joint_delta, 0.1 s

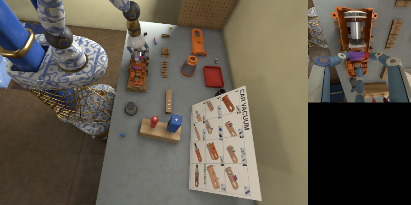R joints -37 9 -28 129 -6 36 46, 417 35 896, 13 -12 -98, 85 -50 18, 47, tips 0 -36 147, 28 18 146, -21 12 144. Torso joints 470. Base. Camera 471 -567 1582, 6 44 -90, 100 5 8

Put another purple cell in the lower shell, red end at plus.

R503529487514507456483485t500507498i494492498m500500500
